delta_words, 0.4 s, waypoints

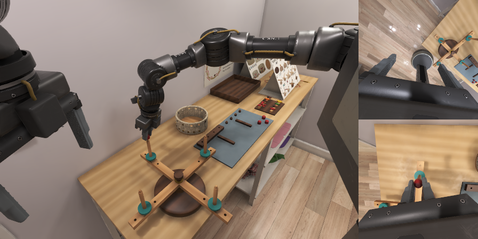R -163 520 630, -23 97 12, 46 0 89, 21. L -179 201 177, 0 100 0, 28 0 96, 110. Camera 1552, -3 58 82, 100 5 0

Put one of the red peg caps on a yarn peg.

R down 10 close 21 L right 1
